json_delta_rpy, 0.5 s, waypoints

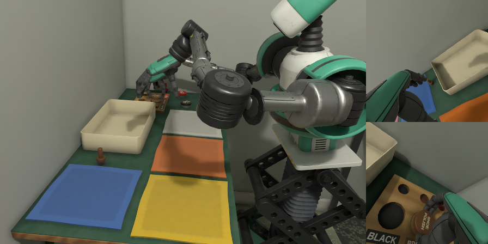R 561 -518 48, -1 -1 -100, 96 -29 0, 49, tips 15 14 124, 24 77 125, 6 78 125, -10 43 56, -22 42 51. L 496 -26 244, 0 0 -100, -100 0 0, 96, tips 15 12 123, 21 -106 124, 4 -106 125, -13 -107 122, -28 -104 102. Base. Camera 409 823 557, 0 -90 -44, -100 -3 4

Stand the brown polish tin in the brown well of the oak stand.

{"right": {"position": {"x": -0.8, "y": 0.2, "z": -10.6}, "grip": 0.36, "thumb": {"thumb_x": 0.9, "thumb_y": 18.2, "thumb_z": -2.8}, "index": {"index_x": -1.0, "index_y": -9.1, "index_z": -1.5}, "middle": {"middle_x": -0.1, "middle_y": -9.0, "middle_z": -2.0}, "ring": {"ring_x": -0.1, "ring_y": 0.3, "ring_z": -0.1}, "little": {"little_x": 0.8, "little_y": -0.8, "little_z": 0.4}}, "left": {"position": {"x": -0.2, "y": 0.0, "z": 0.1}}}
